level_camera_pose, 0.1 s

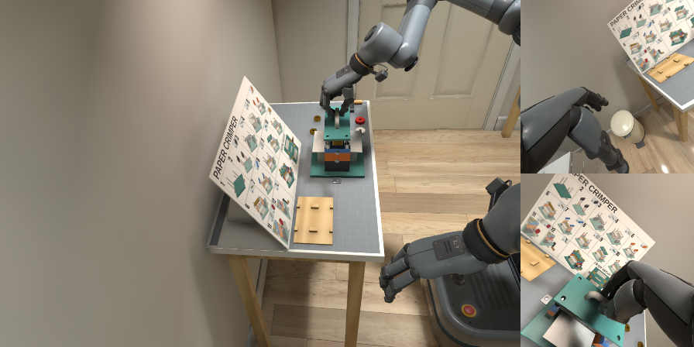R 132 632 874, 0 100 1, -99 0 13, 7, tips 17 35 123, 24 58 124, 6 58 125, -14 43 56. L 199 611 333, 0 100 0, 100 0 -9, 96, tips 17 13 122, 29 -106 123, 6 -107 125, -18 -107 121. Base. Camera 1609, -9 69 72, 99 14 0
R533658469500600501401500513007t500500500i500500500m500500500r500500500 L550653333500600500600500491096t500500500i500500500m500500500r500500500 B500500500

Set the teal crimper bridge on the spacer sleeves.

R533661468500600501401499513000t502515495i499492497m500493497
